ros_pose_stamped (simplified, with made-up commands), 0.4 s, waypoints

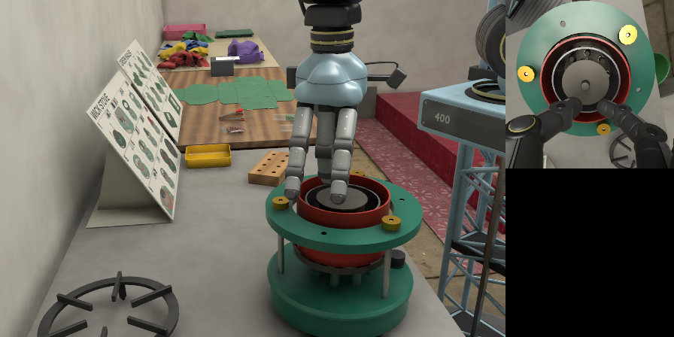R 512 12 245, -2 2 -100, 75 66 0, 19, tips 0 -22 176, 30 124 158, 0 20 178, -30 125 157. Base. Camera 966 553 540, -46 -79 -39, -86 51 -3
pose: {position: {x: 0.5117, y: 0.0117, z: 0.2445}, orientation: {x: -0.413, y: -0.911, z: -0.006, w: 0.012}}
gripper: {position: 0.0188}
thumb: {thumb_x: 0.0000, thumb_y: -0.0223, thumb_z: 0.1761}
index: {index_x: 0.0303, index_y: 0.1236, index_z: 0.1576}
middle: {middle_x: 0.0000, middle_y: 0.0198, middle_z: 0.1780}
ring: {ring_x: -0.0303, ring_y: 0.1245, ring_z: 0.1570}
base: {forward: 0.0000, left: 0.0000, turn_left: 0.000}

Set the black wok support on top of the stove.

pose: {position: {x: 0.5117, y: 0.0117, z: 0.2445}, orientation: {x: -0.409, y: -0.913, z: -0.005, w: 0.008}}
gripper: {position: 0.0464}
thumb: {thumb_x: 0.0000, thumb_y: -0.0439, thumb_z: 0.1821}
index: {index_x: 0.0303, index_y: 0.1147, index_z: 0.1649}
middle: {middle_x: 0.0000, middle_y: 0.0409, middle_z: 0.1830}
ring: {ring_x: -0.0303, ring_y: 0.1147, ring_z: 0.1649}
